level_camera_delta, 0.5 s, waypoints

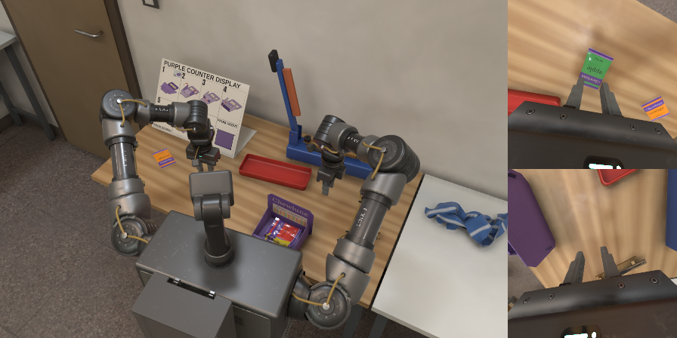R 218 1113 974, 0 100 0, 52 0 85, 31. L -206 1149 1090, 0 100 -1, -93 0 37, 30. Base. Camera 1244, -2 72 69, 100 3 0

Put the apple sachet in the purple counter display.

R500500500 L497523503501518501500 B500500500
